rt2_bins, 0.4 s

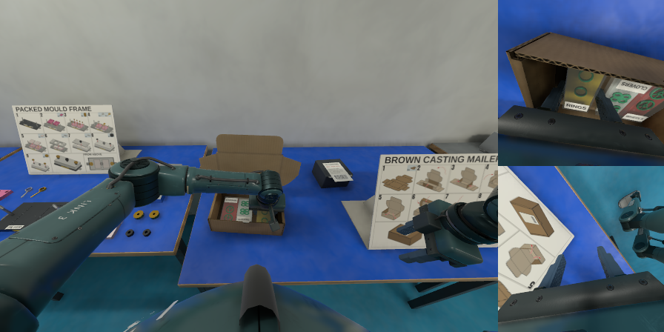R 315 -366 143, 19 10 -98, -90 41 -13, 60. L 471 -39 26, 26 -1 -96, 3 100 0, 56. Base. Head 2 40. Camera 114 4 544, 76 3 -64, 4 -100 0

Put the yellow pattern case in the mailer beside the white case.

0 133 133 130 128 129 131 116 128 128 129 128 128 128 103 128 128 128 128 128
